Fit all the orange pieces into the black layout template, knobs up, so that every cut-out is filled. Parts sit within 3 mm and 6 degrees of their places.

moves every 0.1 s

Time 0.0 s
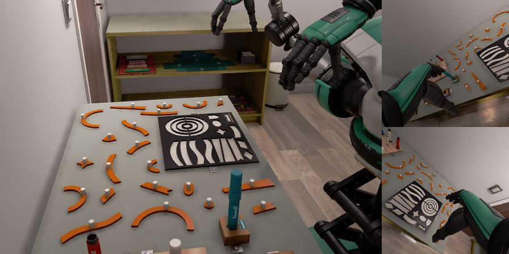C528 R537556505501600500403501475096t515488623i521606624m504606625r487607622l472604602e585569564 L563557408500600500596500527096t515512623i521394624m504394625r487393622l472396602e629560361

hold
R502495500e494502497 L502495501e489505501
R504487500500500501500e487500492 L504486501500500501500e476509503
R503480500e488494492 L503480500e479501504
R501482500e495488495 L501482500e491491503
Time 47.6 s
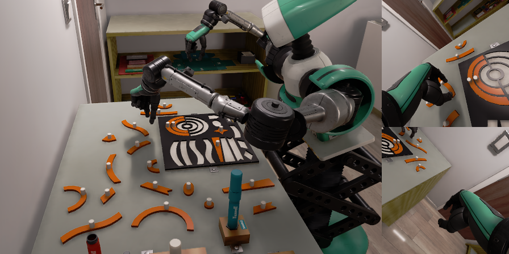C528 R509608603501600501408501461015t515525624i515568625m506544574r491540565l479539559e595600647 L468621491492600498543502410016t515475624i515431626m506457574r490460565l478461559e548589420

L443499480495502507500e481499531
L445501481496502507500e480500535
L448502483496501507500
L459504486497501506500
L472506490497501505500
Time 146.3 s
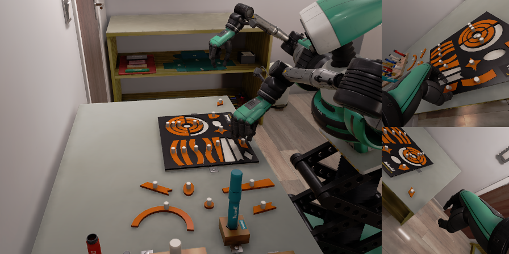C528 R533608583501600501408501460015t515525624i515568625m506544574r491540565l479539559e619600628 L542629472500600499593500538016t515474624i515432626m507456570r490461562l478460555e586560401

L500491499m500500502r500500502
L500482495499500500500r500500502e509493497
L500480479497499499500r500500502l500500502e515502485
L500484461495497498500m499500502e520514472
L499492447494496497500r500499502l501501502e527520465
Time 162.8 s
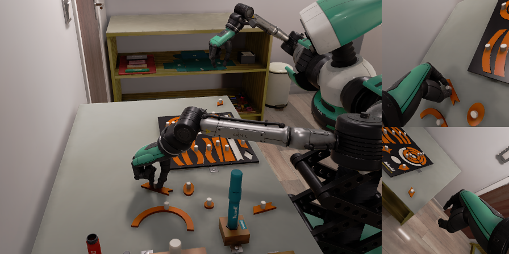C528 R533608583501600501408501460015t515525624i515568625m506544574r491540565l479539559e619600628 L481630421499600499590500456002t515468625i516445627m506456574r490460566l479461559e584582391

Lt501491497i501508496m500500497r500500497l501500498
hold
Lt501489498i502510497m500500497r500500497l501500497
Lm500500497r500500497
Lt500491498m500500497l500500498
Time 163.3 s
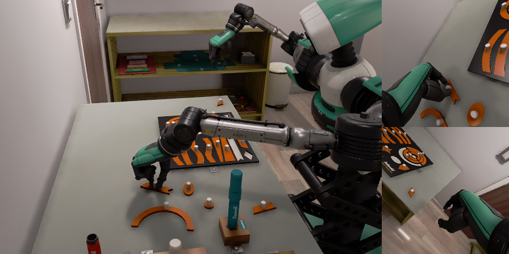C528 R533608583501600501408501460015t515525624i515568625m506544574r491540565l479539559e619600628 L481630421499600499590500456000t515466625i517444627m506456570r490460562l479461556e584582391

Lm500500497r500500497l500500498
hold
Lm500500497r499499498l500499498
L501499500
L501490500
L502481501500501500500t501491497m500499499r500499499l500499499
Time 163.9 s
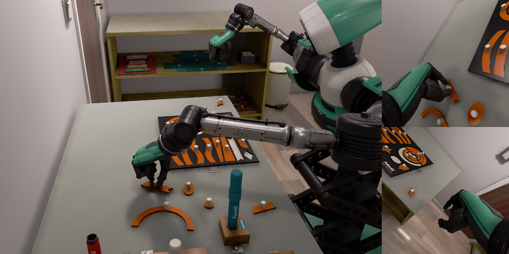C528 R533608583501600501408501460015t515525624i515568625m506544574r491540565l479539559e619600628 L482628421499600499590500456000t515466625i517445627m506456565r490459559l479460553e584582391

L512473509500506500500
L524474517500513500500
L534480523500518500500
L538489526500520500500e517498488
L540496527500521500500e515500489
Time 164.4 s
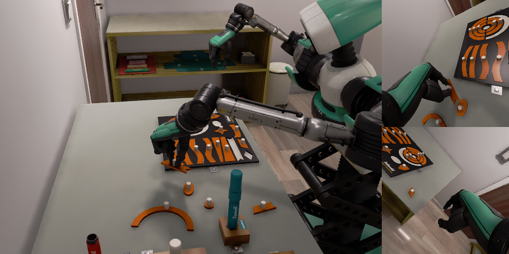C528 R533608583501600501408501460015t515525624i515568625m506544574r491540565l479539559e619600628 L495619431499600499576500435001t515466625i517445626m506455565r490458558l478459553e590580387

L540499528500522499500e513501491
L540501528500522499500
L540500528500522499500
L540500528500522499500
L540500528501522499500
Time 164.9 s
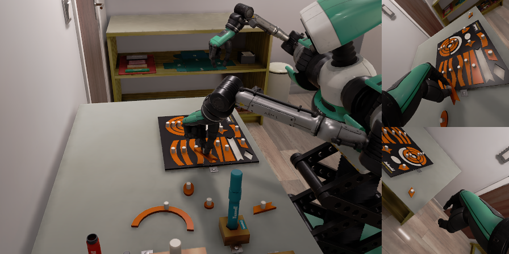C528 R533608583501600501408501460015t515525624i515568625m506544574r491540565l479539559e619600628 L515619445499600498546499411001t515466625i517445626m506455565r490458558l478459553e596581383

L540500528501522499500e506502496
L540500527500521499500e504499498
L539501527500521500500e502500499
L537505526500520500500e501502499
L529512520501516499500e500504499
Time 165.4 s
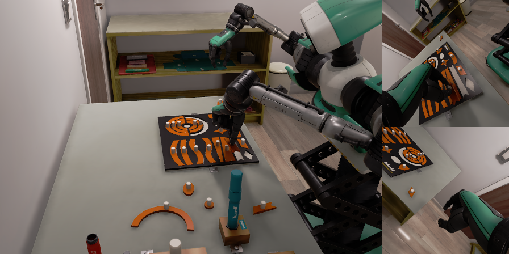C528 R533608583501600501408501460015t515525624i515568625m506544574r491540565l479539559e619600628 L534620458498600499513499401001t515466625i517445626m506455565r490458558l478459553e598582381

L520517513501511499500
L510516506
L503510503
L500505501
L500503500
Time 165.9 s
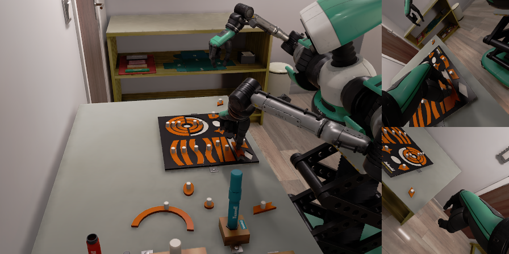C528 R533608583501600501408501460015t515525624i515568625m506544574r491540565l479539559e619600628 L537626461499600499506500400001t515466625i517445626m506455565r490458558l478459553e598584381

L500502499
hold
hold
Lt502491498i501511496r500499499
hold
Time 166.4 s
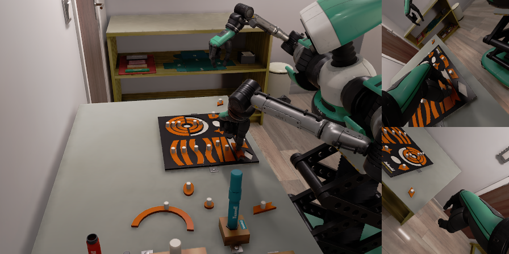C528 R533608583501600501408501460015t515525624i515568625m506544574r491540565l479539559e619600628 L537627460499600500506500400001t516466625i517445626m506455565r490458557l478459553e598585381

hold
L500501501
L500503501503499501500
L500504501504498501500
L501504500
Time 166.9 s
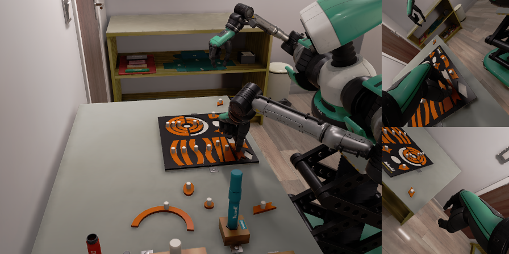C528 R533608583501600501408501460015t515525624i515568625m506544574r491540565l479539559e619600628 L537628461498600503508503400001t516467625i517445626m506455565r490457557l478459552e599586380

L501504499
L500504498
L500504498
L500499500
L500499500
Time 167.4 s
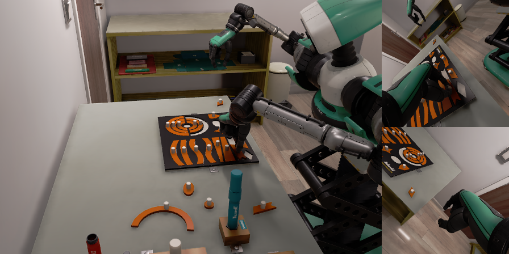C528 R533608583501600501408501460015t515525624i515568625m506544574r491540565l479539559e619600628 L537628461498600503508503400001t516467625i517445626m506455565r490457557l478459552e600586380

hold
hold
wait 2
L500499499
L500498499
L500497499t500490497
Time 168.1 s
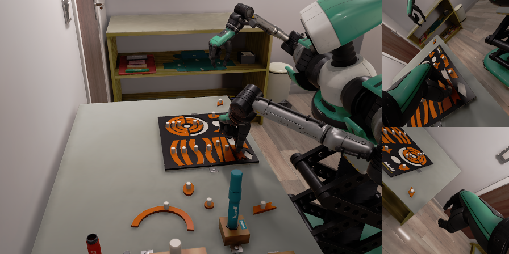C528 R533608583501600501408501460015t515525624i515568625m506544574r491540565l479539559e619600628 L537628460498600503508503400001t516467625i517445626m506455565r490457557l478459552e600586380

hold
hold
hold
L501500500500501500500
L501500501499506500500
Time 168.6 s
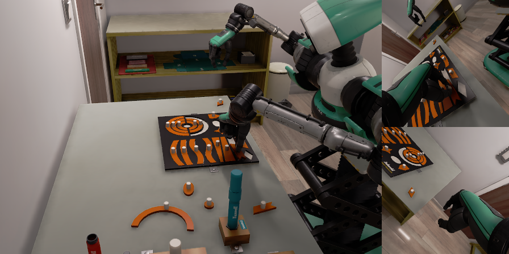C528 R533608583501600501408501460015t515525624i515568625m506544574r491540565l479539559e619600628 L537628460498600503507503400001t516467625i517445626m506455565r490457557l478459552e600586380

L500500502498510500500
L500501502499508500500
L500502500
L501504498500501500500
L501504498
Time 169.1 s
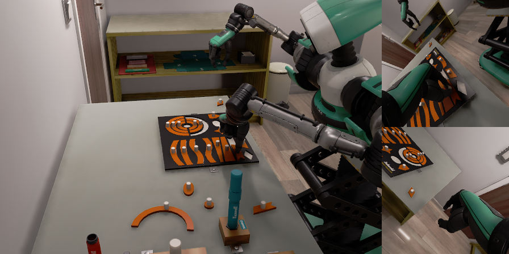C528 R533608583501600501408501460015t515525624i515568625m506544574r491540565l479539559e619600628 L537629460498600502497502400001t516466625i517445626m506455565r490457557l478459552e597586381

L500503499
L500502499
hold
L500500500
hold
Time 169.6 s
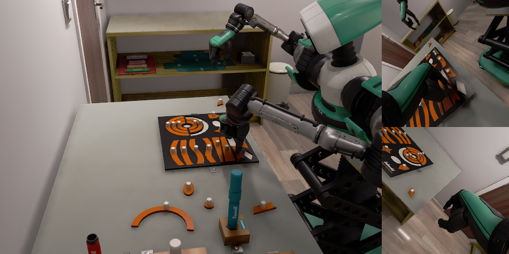C528 R533608583501600501408501460015t515525624i515568625m506544574r491540565l479539559e619600628 L537629460498600501497501400001t516466625i516445626m506455565r490457557l478459552e597587381

hold
hold
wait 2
L500498499
L500496499
L500496500
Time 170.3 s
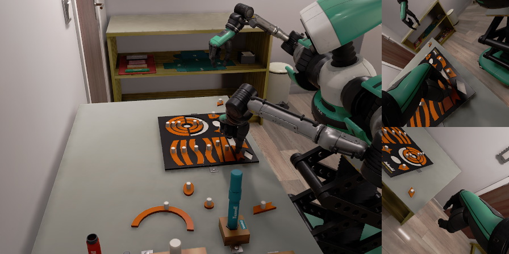C528 R533608583501600501408501460015t515525624i515568625m506544574r491540565l479539559e619600628 L537629460498600502497501400001t516466625i516445626m506455565r490457557l478459552e597587381

L500497500
Lt499491498
hold
hold
L501500500501500500500
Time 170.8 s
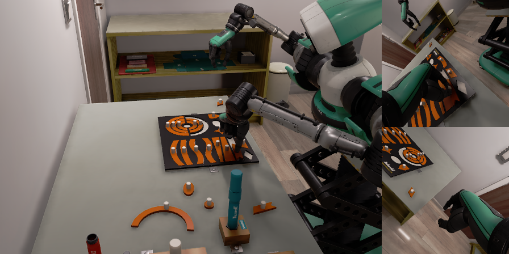C528 R533608583501600501408501460015t515525624i515568625m506544574r491540565l479539559e619600628 L537628460498600502497502400001t515466625i516445626m506455565r490457557l478459552e597586381

L500500501504499500500
L500500501505499499500
L500501500
L500503499501500500500
L501504499
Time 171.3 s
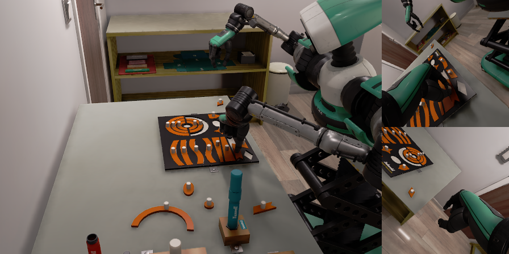C528 R533608583501600501408501460015t515525624i515568625m506544574r491540565l479539559e619600628 L537628460499600506498506400001t514466625i516445626m506455565r490457557l478459552e598588380

L501504499t501490497
L500500500
hold
L500499500
hold
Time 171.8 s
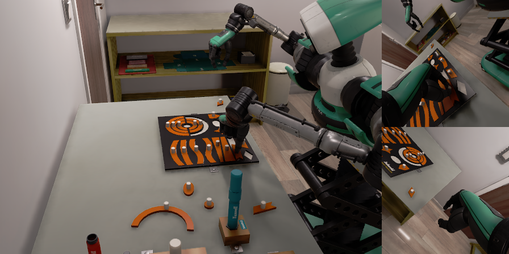C528 R533608583501600501408501460015t515525624i515568625m506544574r491540565l479539559e619600628 L537628460498600506498506400001t514466625i516445626m506455565r490457557l478459552e598588380

hold
hold
L500499499
L501498499t502491498
L501497499
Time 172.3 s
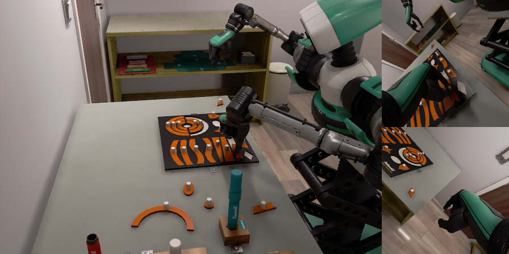C528 R533608583501600501408501460015t515525624i515568625m506544574r491540565l479539559e619600628 L537628460498600507498507400001t515466625i516445626m506455565r490457557l478459552e599588380

hold
L500499500
hold
hold
L500500501499498500500
L500500501498495500500
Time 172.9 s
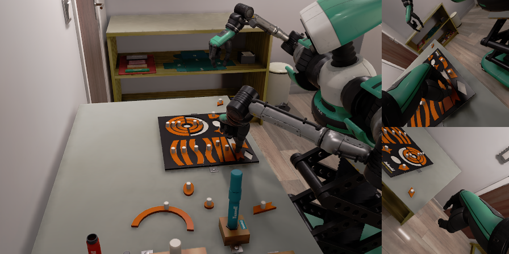C528 R533608583501600501408501460015t515525624i515568625m506544574r491540565l479539559e619600628 L537628460498600506500506400001t515466625i516445626m506455565r490457557l478459552e599588380

L500501501497494499500
L501502501
L501503500
L500504498
L500504498
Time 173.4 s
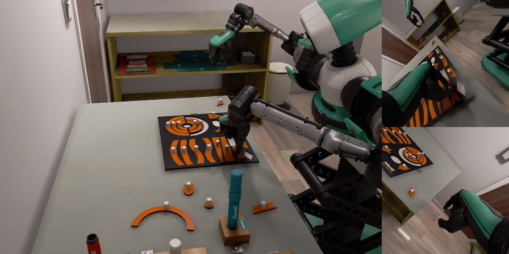C528 R533608583501600501408501460015t515525624i515568625m506544574r491540565l479539559e619600628 L537629460499600503504504400001t515466625i516445626m506455565r490457557l478459552e599588380

hold
L500499500
hold
hold
hold
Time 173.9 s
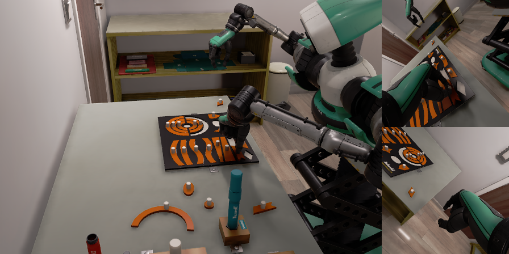C528 R533608583501600501408501460015t515525624i515568625m506544574r491540565l479539559e619600628 L537629460499600503504503400001t515466625i516445626m506455565r490457557l478459552e599588380

hold
hold
L500497499
L501495499
L501495499
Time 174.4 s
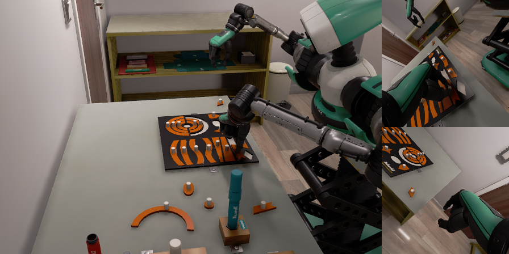C528 R533608583501600501408501460015t515525624i515568625m506544574r491540565l479539559e619600628 L537628459499600504504504400001t515466625i516445626m506455565r490457557l478459552e599587380

L500497500
hold
hold
hold
L500500500500501500500
L500500501500503500500
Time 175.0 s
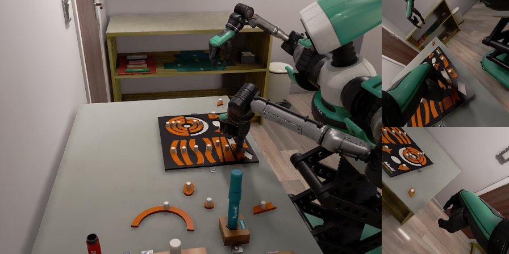C528 R533608583501600501408501460015t515525624i515568625m506544574r491540565l479539559e619600628 L537627459499600504504504400001t515466625i516445626m506455565r490457557l478459552e599587380

L500501502500503499500
L500502502
L500504500
L500504498
L501504498
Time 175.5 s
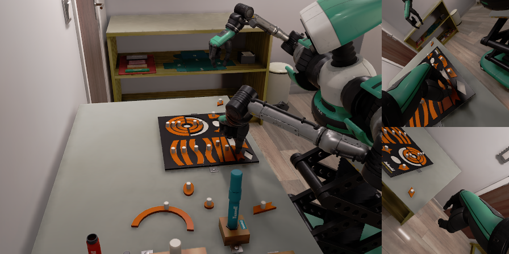C528 R533608583501600501408501460015t515525624i515568625m506544574r491540565l479539559e619600628 L537629460500600504501504400001t515466625i516445626m506455565r490457557l478459552e598588381

hold
L501502500
hold
hold
L500498500
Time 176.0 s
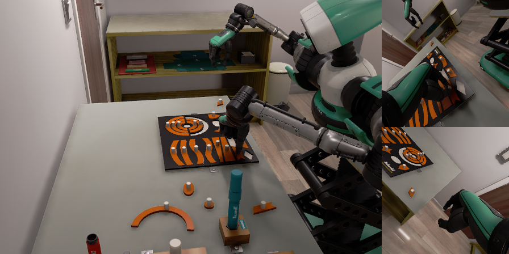C528 R533608583501600501408501460015t515525624i515568625m506544574r491540565l479539559e619600628 L537629460500600503502503400001t515466625i516445626m506455565r490457557l478459552e598588381

L500495500
L500495500
L500496500
hold
hold
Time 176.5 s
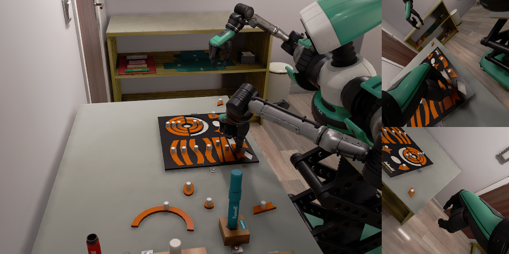C528 R533608583501600501408501460015t515525624i515568625m506544574r491540565l479539559e619600628 L537627459500600504501504400001t515466625i516445626m506455565r490457557l478459552e598588381

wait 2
L500500502
L500500504501501501500
L500500505
L500501502
L500502501
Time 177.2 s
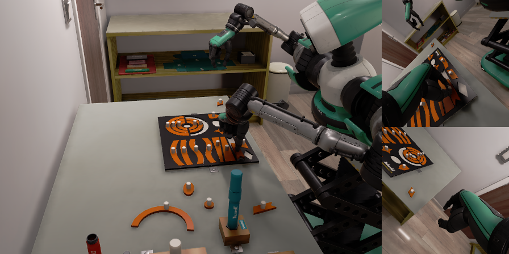C528 R533608583501600501408501460015t515525624i515568625m506544574r491540565l479539559e619600628 L537628461499600504500504400001t515466625i516445626m506455565r490457557l478459552e597588381

L500504500
L501504499
L501503498
L501501498
L500501499
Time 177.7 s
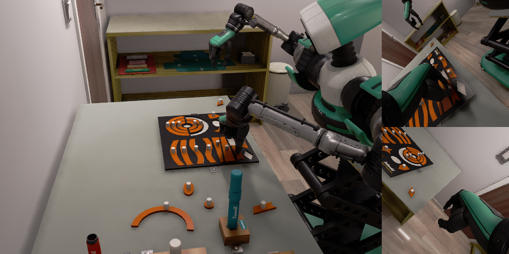C528 R533608583501600501408501460015t515525624i515568625m506544574r491540565l479539559e619600628 L537629460499600504501504400001t515466625i516445626m506455565r490457557l478459552e598589381

hold
hold
hold
L501499500t501494498i501507498
L501498500t500499500i500502500
Lt500501500i500499500
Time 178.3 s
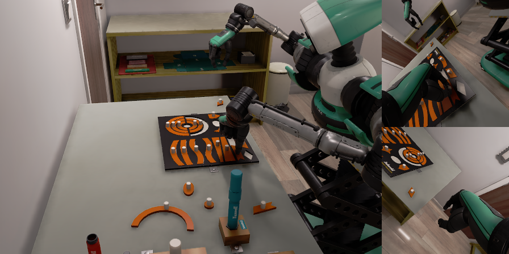C528 R533608583501600501408501460015t515525624i515568625m506544574r491540565l479539559e619600628 L537629460499600504501504400002t515467625i516444627m506455565r490457557l478459552e598589381

Lt500501500i500499500
Lt500502500i500498499
Lt500502500i499496500
Lt500506499i499489499m500501502r500500502l500500502
Lt500509499i499482497m500501505r500502504l500500503
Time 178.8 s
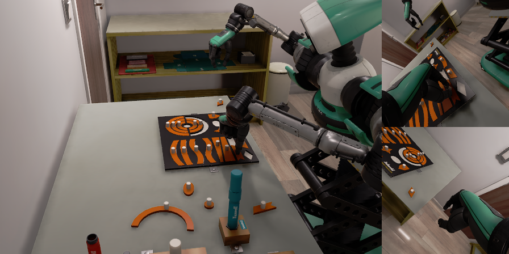C528 R533608583501600501408501460015t515525624i515568625m506544574r491540565l479539559e619600628 L537629460499600504501504400007t515470625i516442627m506456565r490457558l478459553e598589381

Lt500505499i499487497m500502505r500501504l500500503
L500499500i499494499m500502504r500499504l500500503
Lt500499500i500501501m500500505r500499503
Lr500500502
L500500500m500499502l500500501
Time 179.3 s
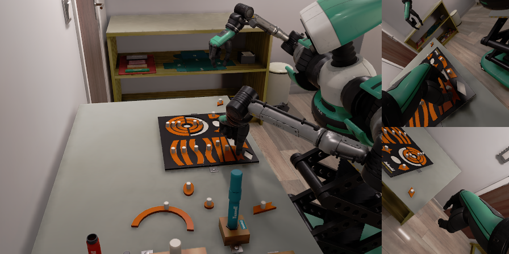C528 R533608583501600501408501460015t515525624i515568625m506544574r491540565l479539559e619600628 L537629460499600504501504400016t515475625i515430625m507457573r490458563l478459557e598589381

Lm500499501r500501501
Lr500501501
Lr500501501l501501501
L501494499r500501502l501502502
L501485498
L502480485500496500500e512493495
L505483466499491500500e527497488
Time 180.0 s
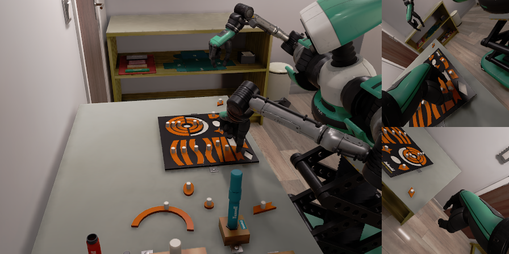C528 R533608583501600501408501460015t515525624i515568625m506544574r491540565l479539559e619600628 L537625460499600504501504400016t515475625i515431625m507456574r490460566l479461560e599587380

L508489449499487500500e541503483
L509495441498486500500e544508484
L509497439498485500500e545508487
L509500440498485499500
L509500440498485499500
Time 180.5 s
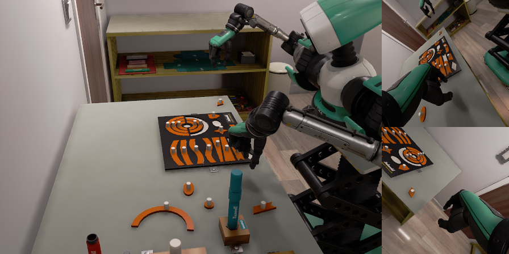C528 R533608583501600501408501460015t515525624i515568625m506544574r491540565l479539559e619600628 L541621433498600502524503403016t515475625i515431625m507456574r490460566l479461560e621590373

L509500440498485499500
L508501445499487499500
L507503453499489499500
L505505466499492500500
L503507480499495500500
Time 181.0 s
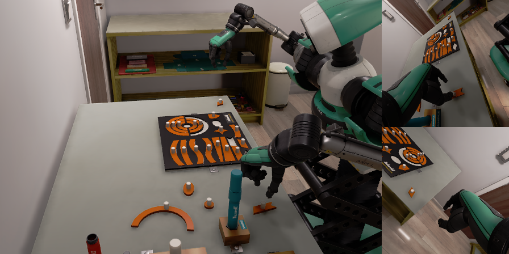C528 R533608583501600501408501460015t515525624i515568625m506544574r491540565l479539559e619600628 L546623405499600501546501411016t515475625i515431625m507456574r490460566l479461560e635594372

L501507491499497500500
L500505498
L500502500
L500501501
hold
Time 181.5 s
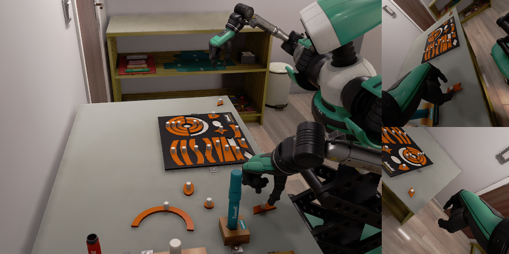C528 R533608583501600501408501460015t515525624i515568625m506544574r491540565l479539559e619600628 L546625403499600500549500413016t515475625i515431625m507456574r490460566l479461560e636595372

hold
hold
L500507500t500496500i500503500
L500514501t500494500i500505500
L500516501
L500511500t500495500i500505500
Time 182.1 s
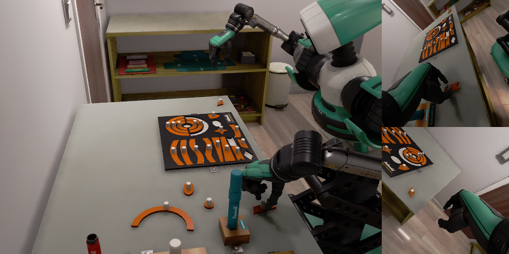C528 R533608583501600501408501460015t515525624i515568625m506544574r491540565l479539559e619600628 L546630403499600500548500412009t515470625i516435625m507456574r490460566l479461560e637595372

Lt500495500i500505500
L500501500t500495500i500505500
Lt500495500i501505500
Lt500495500i501505500
Lt500498499i500502499
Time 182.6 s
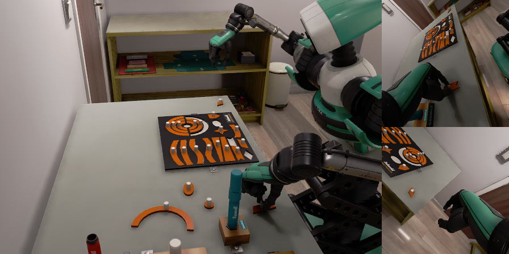C528 R533608583501600501408501460015t515525624i515568625m506544574r491540565l479539559e619600628 L546631403499600500548500413001t515464625i516441626m507456574r490460566l479461560e637595372

Lt500494498i500506498m500500499r500500499l500500499
Lt501493497i501507497m500500497r500500497l501500497
Lt500492498i501507498
Lt501493498i501507498m500500497r500500497l501499497
Lm500500497r500500497l500500497
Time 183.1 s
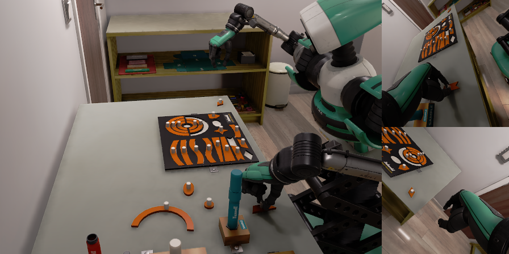C528 R533608583501600501408501460015t515525624i515568625m506544574r491540565l479539559e619600628 L546631403499600500548500413000t515463624i516442625m507456571r490460563l479461556e637595372

Lm500500497r500500497
Lm500500497r500500497l500500498
hold
L500494500m500500497r500499498l500499499
L500485500
L499477507500497500500
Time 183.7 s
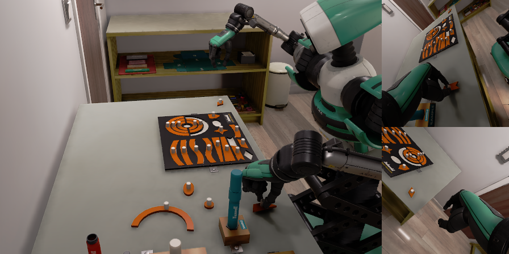C528 R533608583501600501408501460015t515525624i515568625m506544574r491540565l479539559e619600628 L546628403499600500548500413000t515463624i516442625m507456566r491459559l479460553e636595372

L498474518500490500500m500500498r499499499l500499499
L497478529500484500500
L497485535500480500500
L496492537501479500500
L496497537501479500500
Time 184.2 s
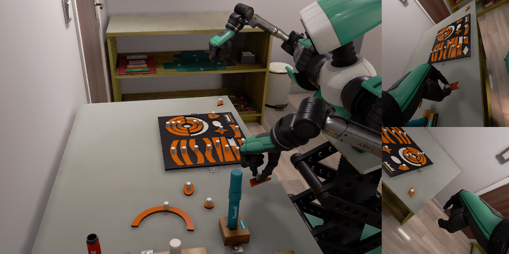C528 R533608583501600501408501460015t515525624i515568625m506544574r491540565l479539559e619600628 L544619416499600500570500428000t515463624i516442625m507456564r490459558l478459552e636594372

L496499537501479500500
L496500537500478501500
L495499537500478501500
L495499537501478500500e475489500
L495499537501479500500e470486502
